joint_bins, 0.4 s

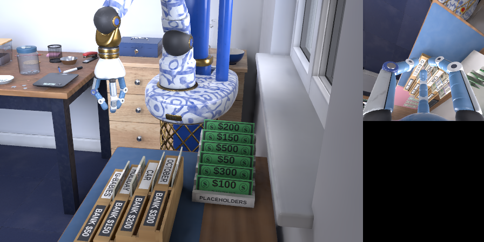R joints 3 16 -12 115 5 48 -113, 455 -87 215, 3 0 -100, -9 100 0, 25, tips 0 -20 146, 18 10 147, -18 10 147. Torso joints 528. Base. Camera 1475 425 650, -88 -25 -39, -28 96 1

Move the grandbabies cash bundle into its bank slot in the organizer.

128 128 128 128 128 128 128 45 128 128 128 128 128 128 128 128 128 128 146 144 128
